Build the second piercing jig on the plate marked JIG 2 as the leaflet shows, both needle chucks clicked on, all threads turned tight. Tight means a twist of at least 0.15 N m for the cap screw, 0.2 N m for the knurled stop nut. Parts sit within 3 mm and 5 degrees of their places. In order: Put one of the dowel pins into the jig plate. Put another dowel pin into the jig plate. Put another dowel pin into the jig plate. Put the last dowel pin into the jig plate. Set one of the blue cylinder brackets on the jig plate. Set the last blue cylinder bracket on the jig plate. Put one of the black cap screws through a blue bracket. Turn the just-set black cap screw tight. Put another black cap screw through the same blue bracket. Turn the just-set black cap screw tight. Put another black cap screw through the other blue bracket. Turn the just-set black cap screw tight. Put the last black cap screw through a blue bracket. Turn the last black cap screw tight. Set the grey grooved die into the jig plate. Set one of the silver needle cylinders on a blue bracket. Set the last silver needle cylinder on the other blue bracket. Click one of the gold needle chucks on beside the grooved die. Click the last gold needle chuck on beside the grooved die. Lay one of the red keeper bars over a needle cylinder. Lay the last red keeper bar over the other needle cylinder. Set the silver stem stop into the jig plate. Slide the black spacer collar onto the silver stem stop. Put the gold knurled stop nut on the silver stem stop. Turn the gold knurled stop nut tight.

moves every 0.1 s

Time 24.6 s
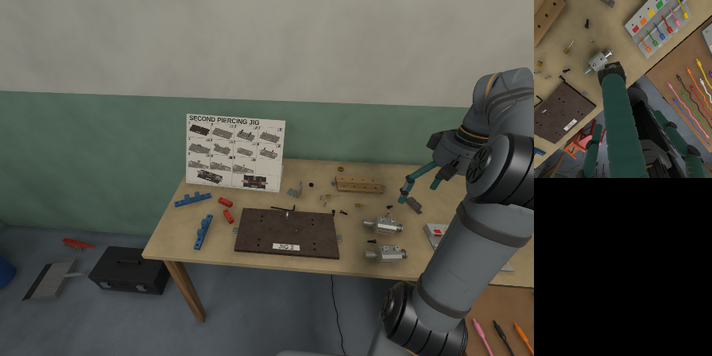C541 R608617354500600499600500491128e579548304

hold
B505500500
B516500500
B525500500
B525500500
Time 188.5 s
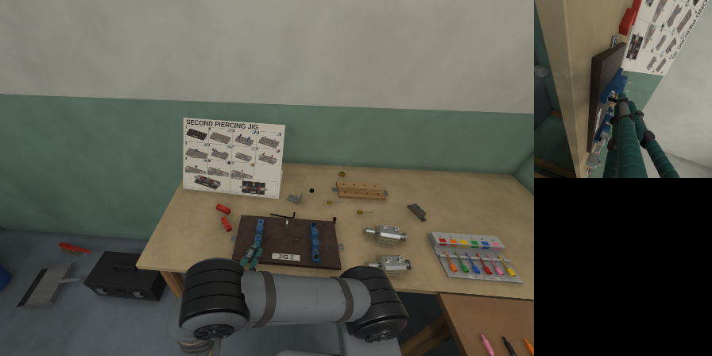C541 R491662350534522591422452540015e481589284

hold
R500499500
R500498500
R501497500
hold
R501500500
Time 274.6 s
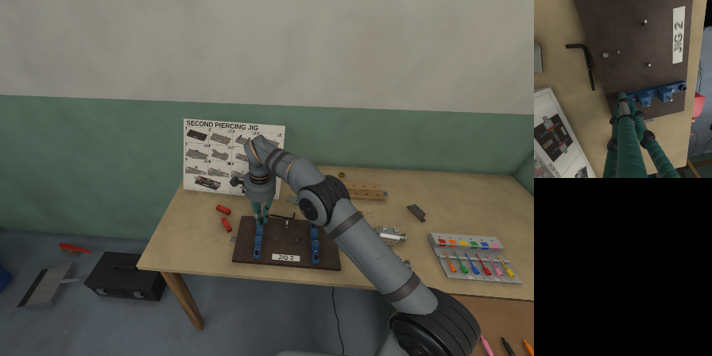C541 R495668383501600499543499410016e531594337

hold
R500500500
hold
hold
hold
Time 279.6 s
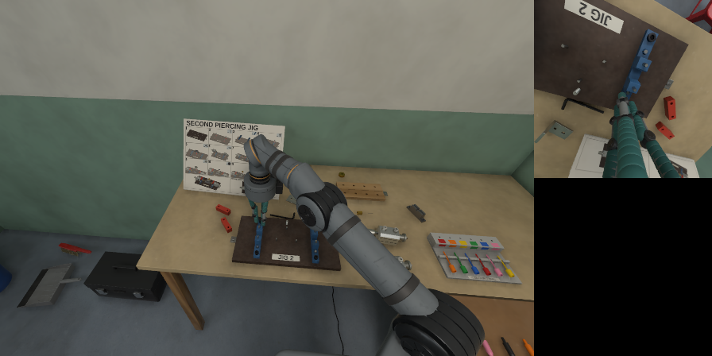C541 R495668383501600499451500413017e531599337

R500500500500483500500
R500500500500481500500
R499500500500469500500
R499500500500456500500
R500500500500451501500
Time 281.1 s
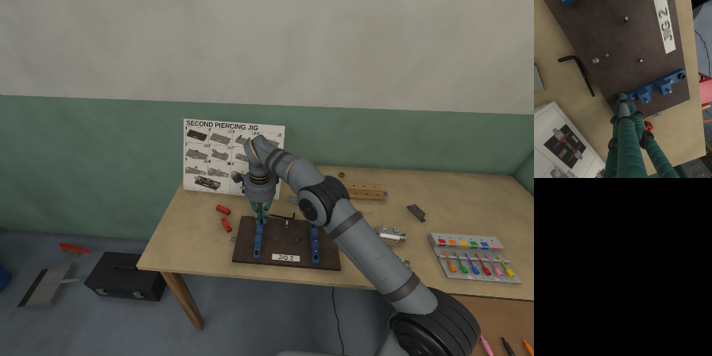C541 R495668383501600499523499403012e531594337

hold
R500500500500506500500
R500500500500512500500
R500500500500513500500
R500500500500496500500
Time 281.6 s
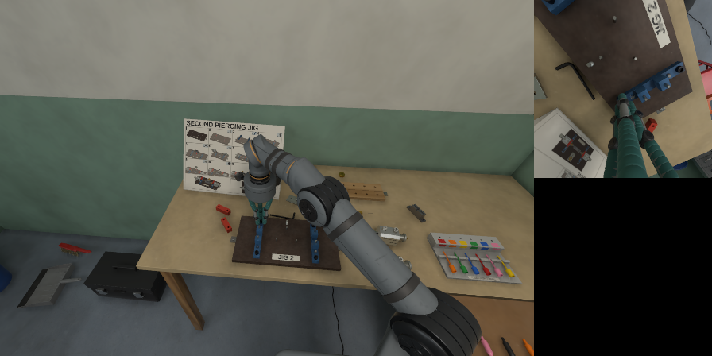C541 R495668383501600499512499401012e531594337

hold
hold
hold
hold
R500500500500500500510
R500500500500500500506
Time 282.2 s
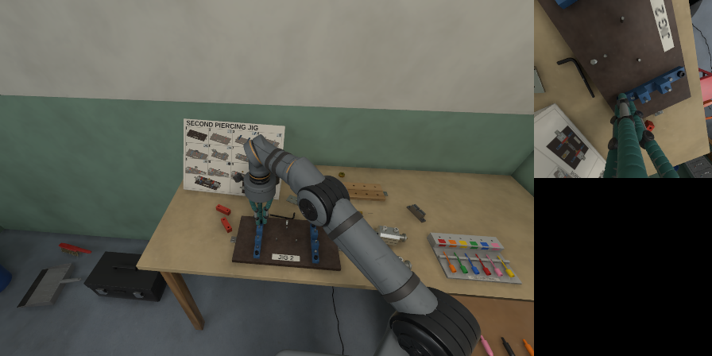C541 R495668383501600499519499402013e531594337

hold
hold
R500496500
R500487500
R506479500
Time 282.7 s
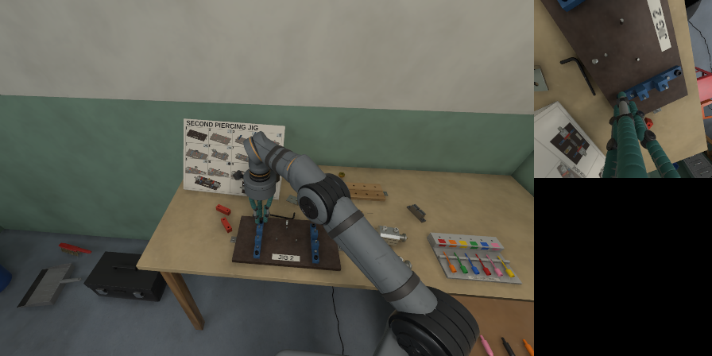C541 R496665383501600499519499402018e531592337

R521477502501498500500
R539482504501495500539
R553492505501494499500
R560500505502493499500
R562503506502492500500e541497489
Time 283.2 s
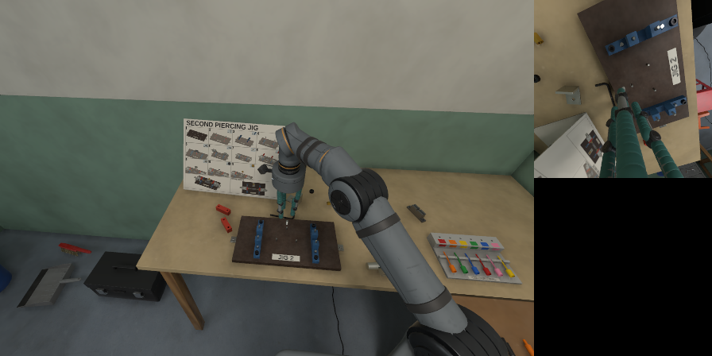C541 R521659385501600503529502404038e546585332

R563502505502493500500
R563502506502493499500
R562503506502492499500
R562503507502493499500
R563503506502493499500
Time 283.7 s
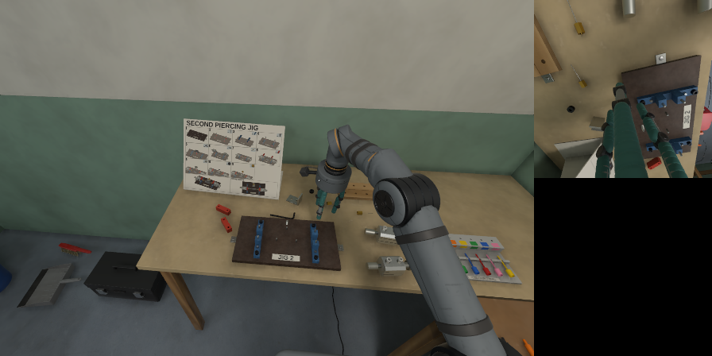C541 R555661389501600507543506410057e566582327

R562502506502493500500
R562502506502493500500e534503497
R563502506502493500500e534505498
R563503506503493500500e534505498
R563503506503492499500e533505498
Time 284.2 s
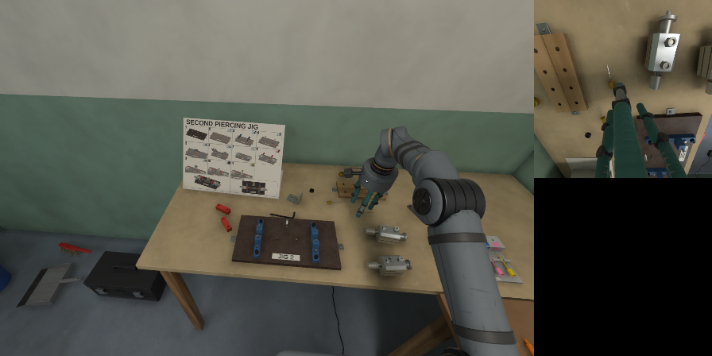C541 R590661392500599511555509417057e585582325

R562502506503492499500e533507503
R562503506502493500500e533507504
R562504506502493500500e533510506
R562502507503493500500e534513509
R561502506503493500500e532513509
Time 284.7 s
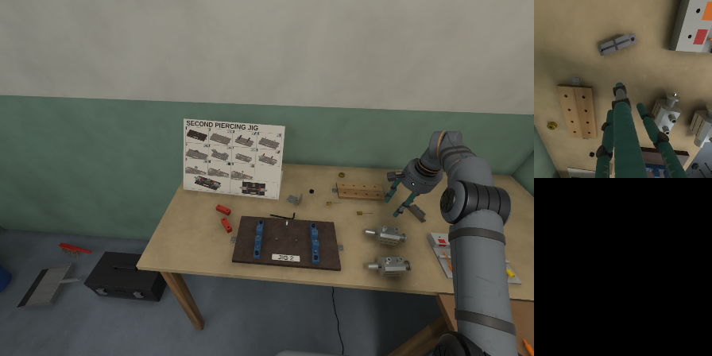C541 R624663395497599514566513426057e604589328

R558503506503493499500e529516512
R550502506502494499500e523520514
R538501504502496499500e517518513
R526501503501497499500
R515501501
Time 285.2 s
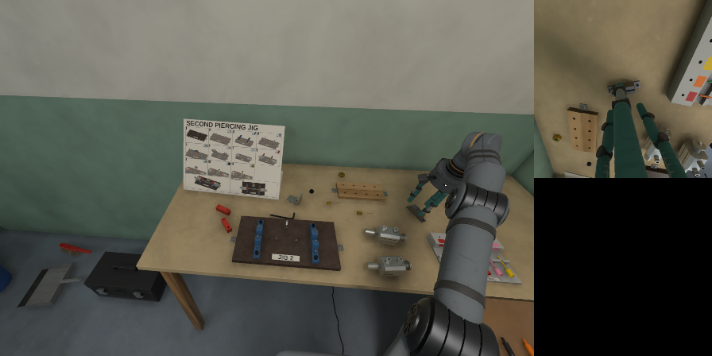C541 R645664397495598517573515433057e615598336

R506501501
R503499501501500499500
R502499500
R501500500
hold
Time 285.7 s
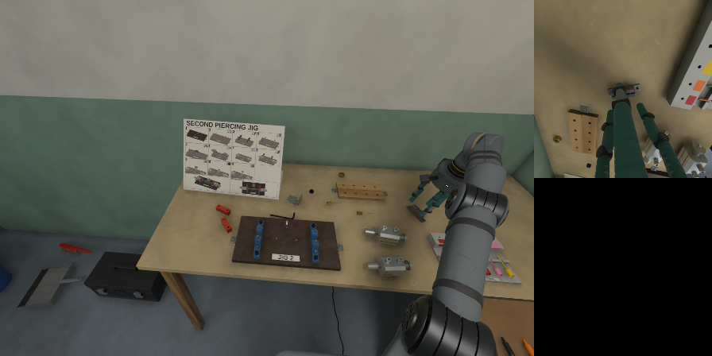C541 R646665397495598517573515433057e616599336

hold
hold
hold
R501508501499500500490
R501515502498500500500
R500520503
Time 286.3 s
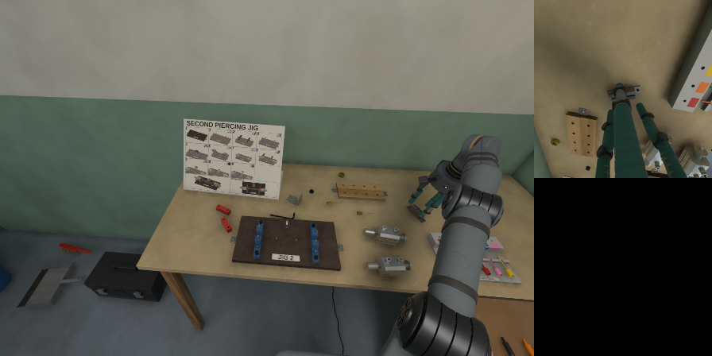C541 R646668397495599516573514433052e615601338

R500518502
R501512500
R500506501
R499503501
hold
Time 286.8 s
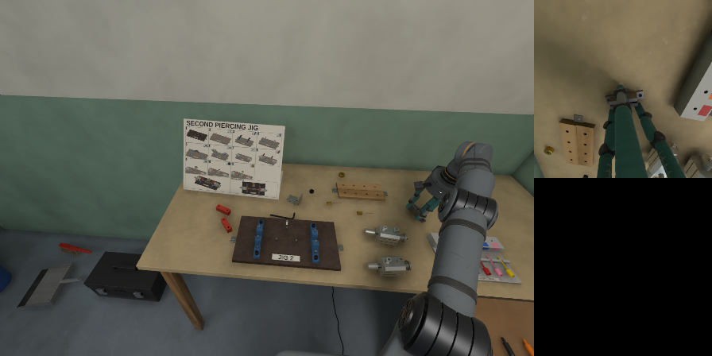C541 R646674398495599515573514433047e615604338

hold
R500500500500500500460
R500500500500500500460
R500500500500500500460
R500500500500500500460
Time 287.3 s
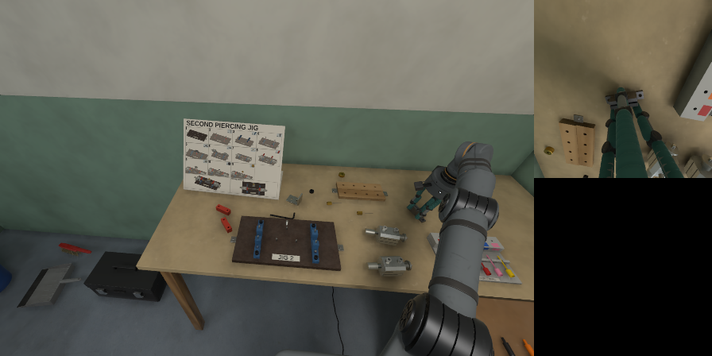C541 R646674398495599516573514433037e615604338

R500500500
hold
hold
hold
hold
hold
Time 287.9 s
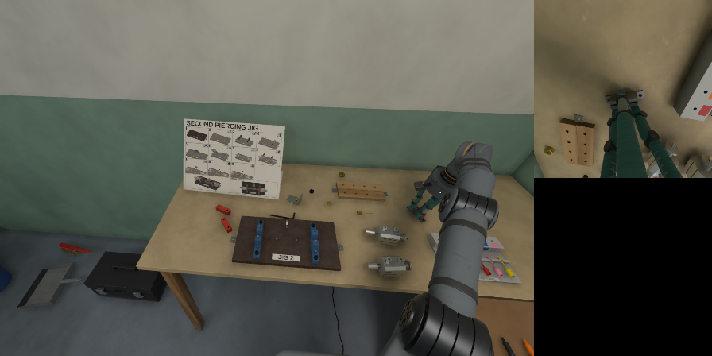C541 R646674398495599516573514433028e615604338

R500490500
R500479500
R496467499
R491462498500499500500
R483470495500496500500
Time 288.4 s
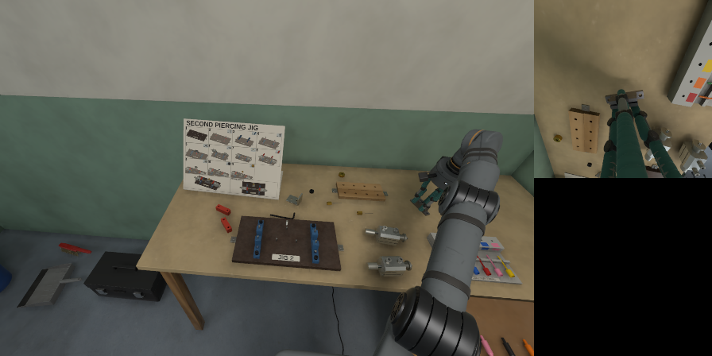C541 R644661397495599516573514433028e613598339

R476483493500493500500
R474489491500492500500
R469491491500491501500e486468484
R455494488500488501500
R444496485500485500500
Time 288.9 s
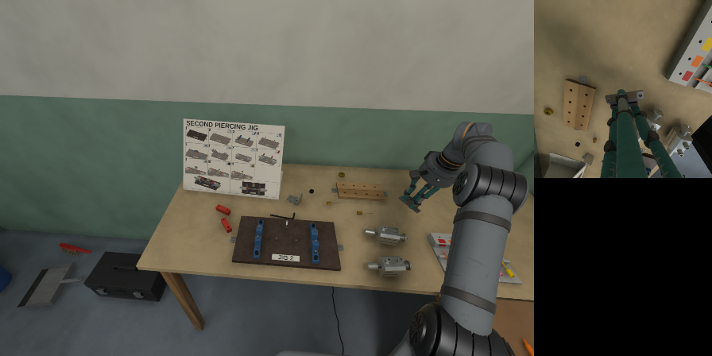C541 R627656393493599515583514447028e606578329

R440496482499484500500
R439497482499484501500
R439499483499484501500
R440498483499484501500
R440497483499484501500
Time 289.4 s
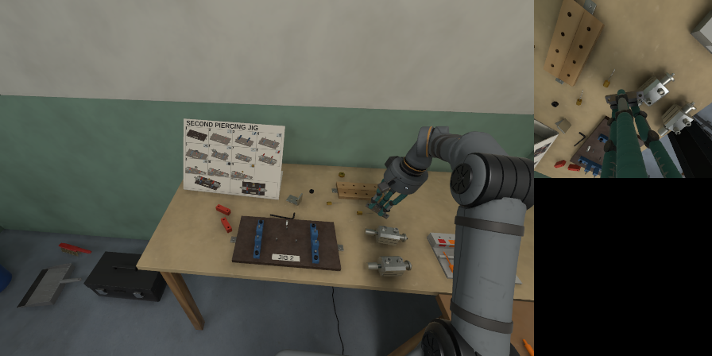C541 R594654384489599513596514474028e591564319

R440498483499484501500
R440498483499484501500e476492492
R439497484499484501500e476495493
R440497483499484500500
R440498483500484500500
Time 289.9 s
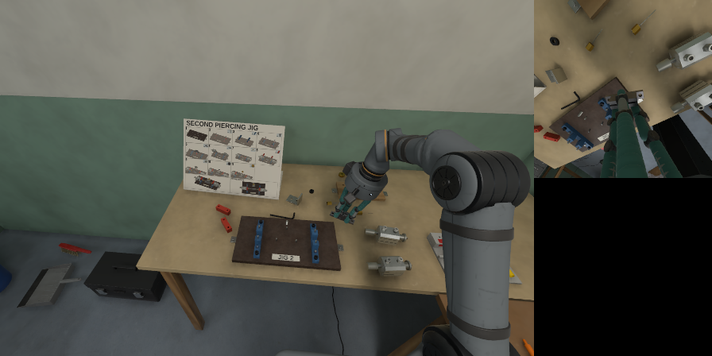C541 R564653376486599509599514501028e576559314

R440498484500484501500
R440497483499484501500
R440497484499484500500
R442501484500485500500
R449510486500487501500
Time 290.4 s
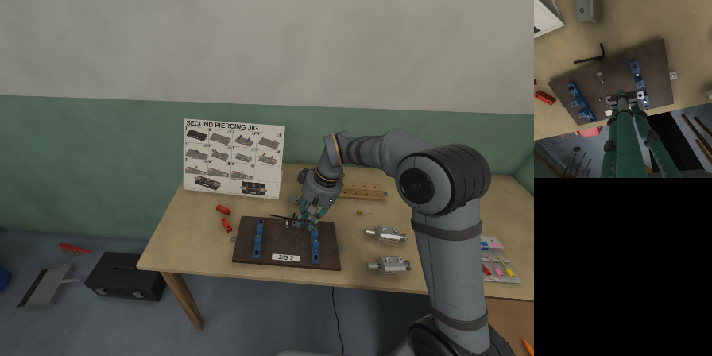C541 R531653367485599504594513531028e561557313

R461519489500489501500
R478524494
R493523498
R500515499500500501500
R502507500
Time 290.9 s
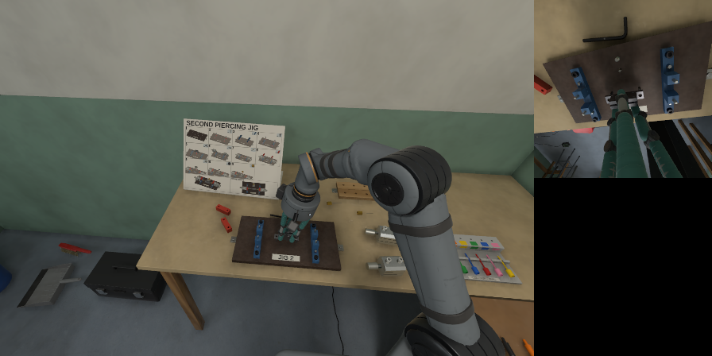C541 R517664363484599502589514543028e554561317

hold
hold
hold
hold
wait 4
R500500502
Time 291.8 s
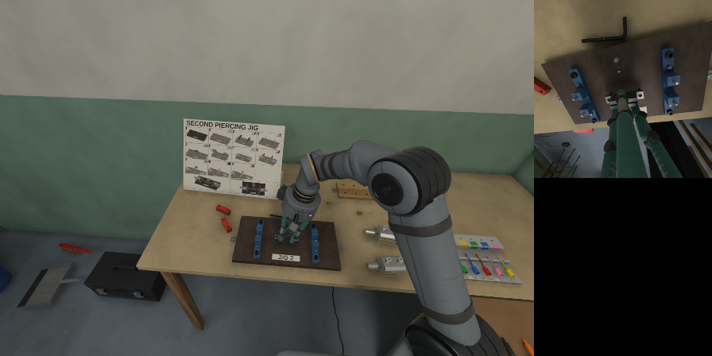C541 R517664363484599502589514543028e554562317

R500502503500499501500e501506503
R500504502
R500504501
R500504500
R500505500
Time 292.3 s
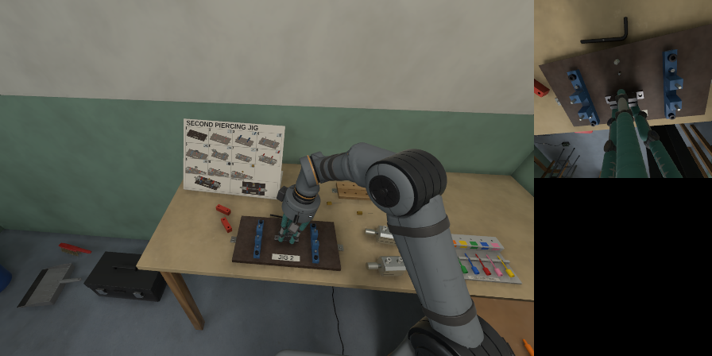C541 R517667364483599501589515543028e555564318

R500505500500500500500
R500505500
R500505500
R500505500
R500505500
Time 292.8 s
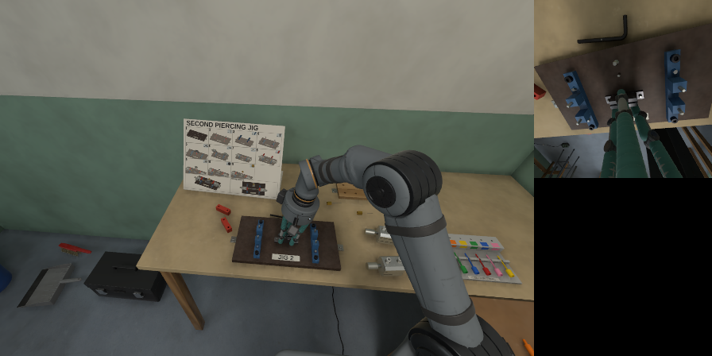C541 R517669364483599502589514543028e554565319

R500499500
hold
hold
hold
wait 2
R500500500500500500510
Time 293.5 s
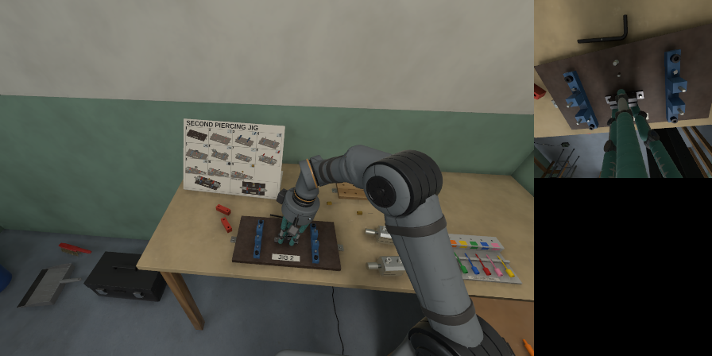C541 R517669364483599501589515543028e554565319

hold
hold
hold
R500497500
R500488500
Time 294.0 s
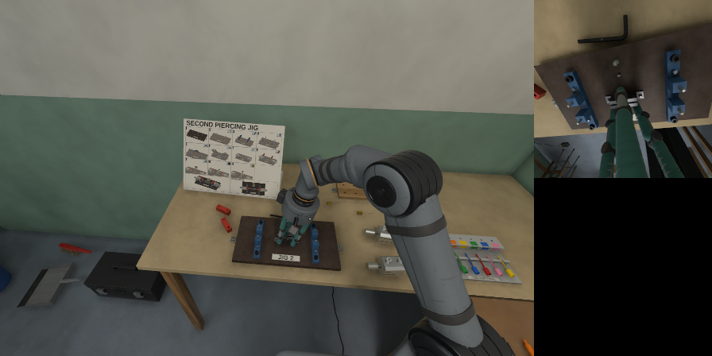C541 R517669364483599501589515543038e554564319

R504479499500499499500
R515473496499497497500
R528474491498494495540
R545484486497489492540
R557495483496486489540
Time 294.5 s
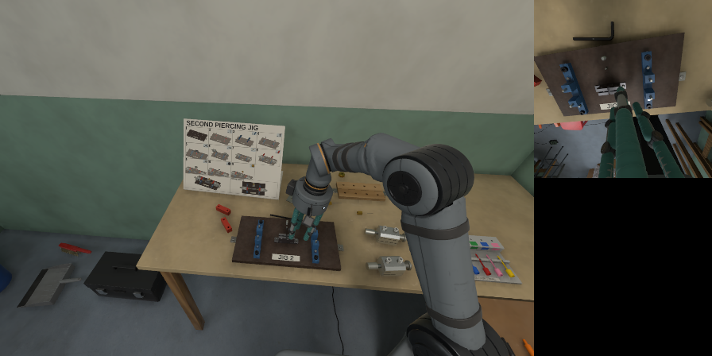C541 R529657360490599498585509552042e560558313

R562499483496486488540
R562500482496486487537
R563499482497485487500
R563499482498485487500
R563499482499486486500
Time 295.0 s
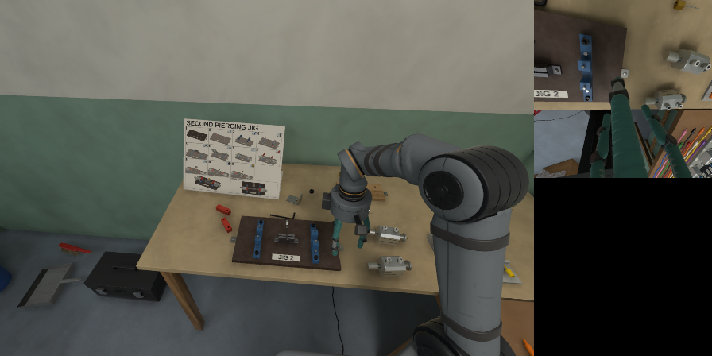C541 R563656351513599494569495573084e569554306

R562499483499486486500
R558499484500487487500
R551499486500488489500
R540499489500490491500e510500485
R528499492500494493500
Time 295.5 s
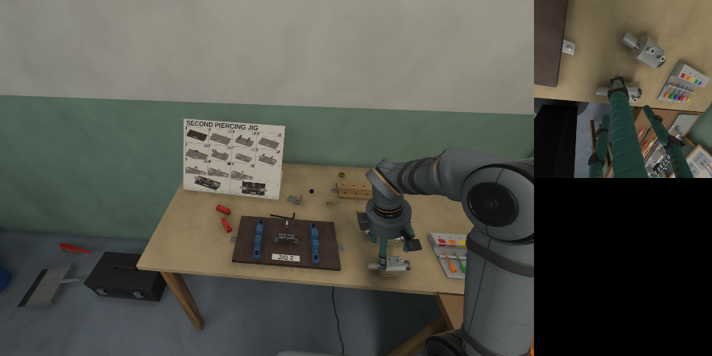C541 R592655343534594499548483586086e576551296

R516499495500496496500
R508500499500498498500
hold
hold
hold
hold
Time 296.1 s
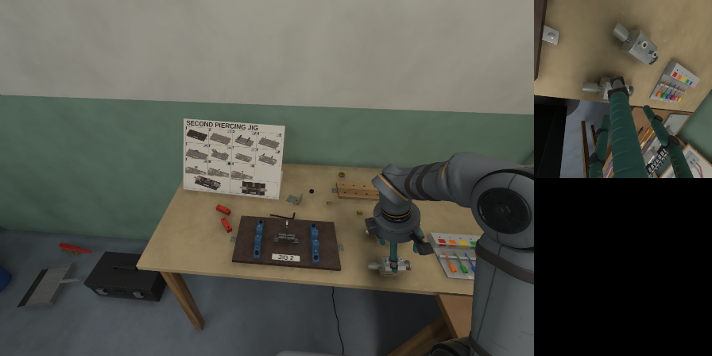C541 R596655342537593501544481588086e577551294

hold
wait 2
R504506499500499500490
R508513499
R509518499
R507521499499499500500
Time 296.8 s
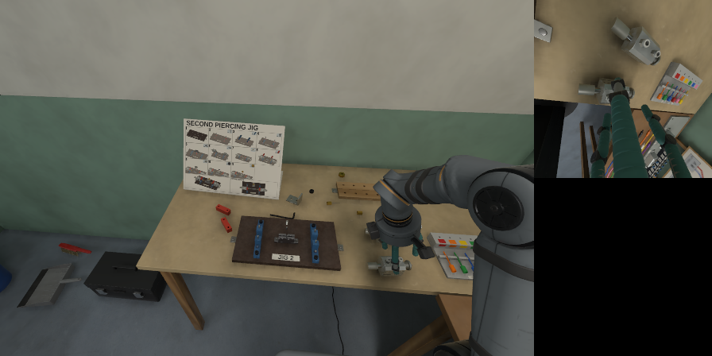C541 R599660341537593501544482588076e578553297

R505520500
R504517501
R502511500
R501506499501500500460
R500502500501500500460
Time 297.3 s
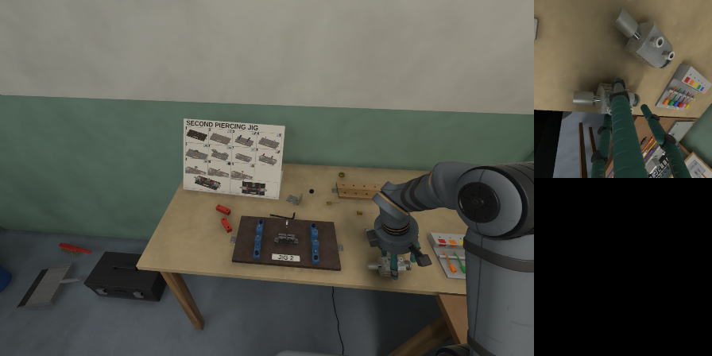C541 R601668341537593501543482589076e578556301

R500500500500501500460
R500500500500500500460
R500500500500500500460
R500500500500500500490
R500500500500500500490
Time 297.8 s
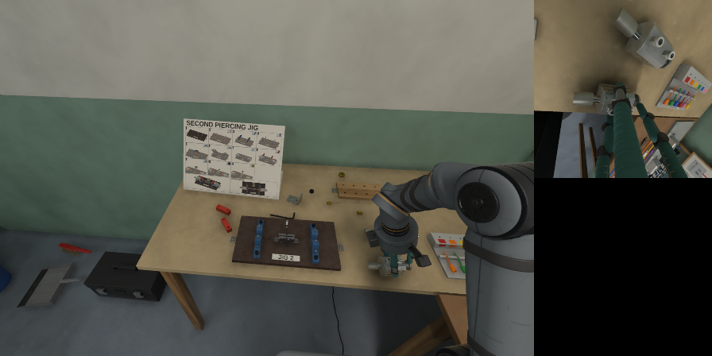C541 R600668341537593501543482588057e578556301

R500500500500500500490
hold
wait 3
R500490500
R500479500
R496468501
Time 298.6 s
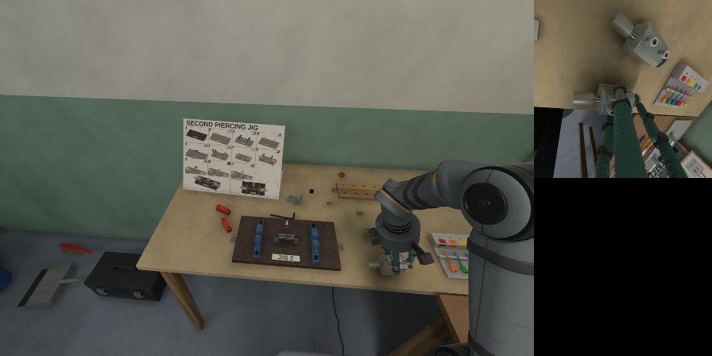C541 R601664341537593501543482588057e578554299

R490462502
R475466506500501500500
R459476509
R447487513500502500500
R441493514
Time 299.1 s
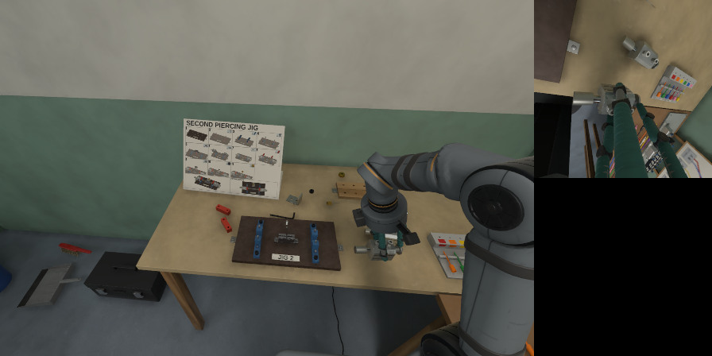C541 R584649345537593500545482587057e572550296

R440496513500501500500
R440496513500501500500
R440496513500502501500e468511523
R440496514500502501500
R442496513
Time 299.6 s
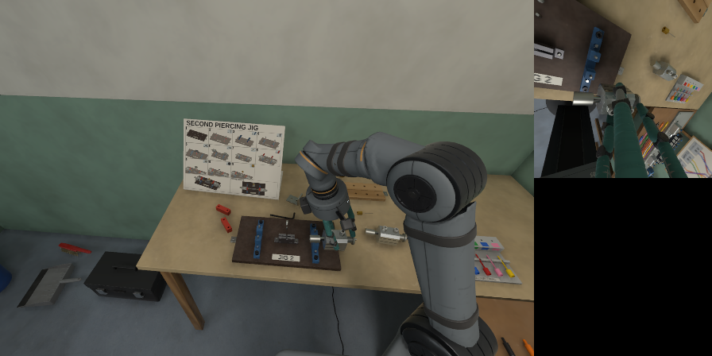C541 R551648352537593499548482586057e554554309

R441496513500501501500
R441496513500502500500
R441496514
R441496514501501501500
R441496513501501501500
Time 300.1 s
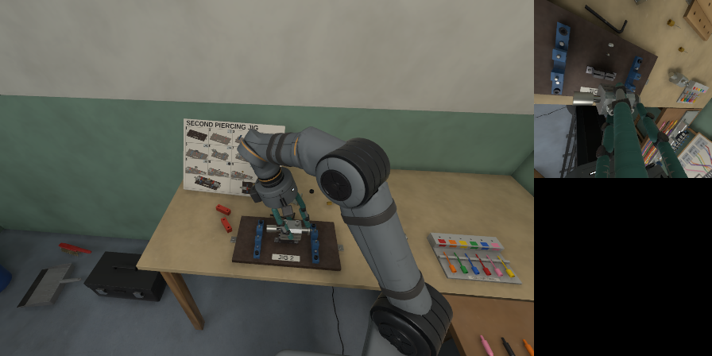C541 R522646359537593497550483585057e531561321

R441496513501501500500
R442497513501501500500
R446502512501501501500
R455508511501501501500e462524513
R472515507
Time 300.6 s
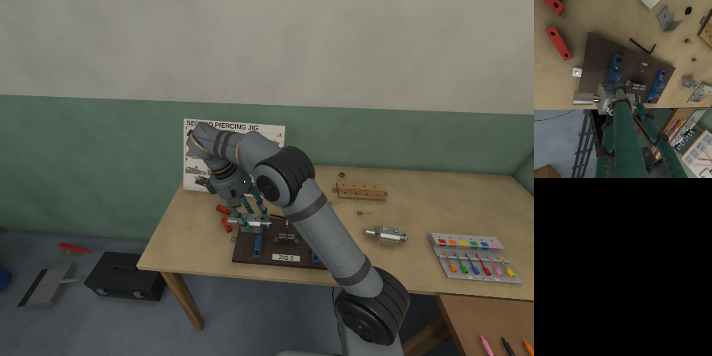C541 R489646367537593496553482583057e506572331

R489520503
R499515501
R501507500
R501502500
R501500500500500500500
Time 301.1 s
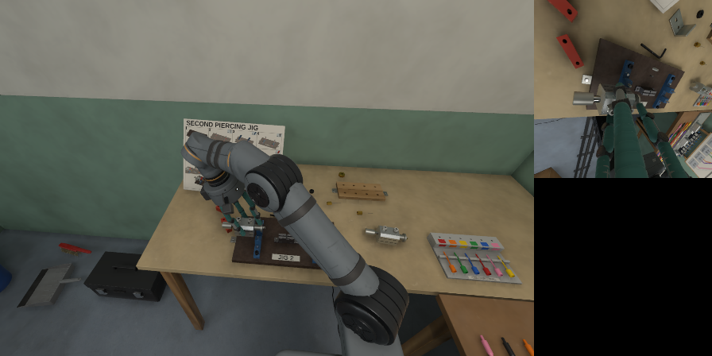C541 R486653367537593497553482583057e504577332

hold
hold
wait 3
R499499501
R499500502
R499502503501500500500
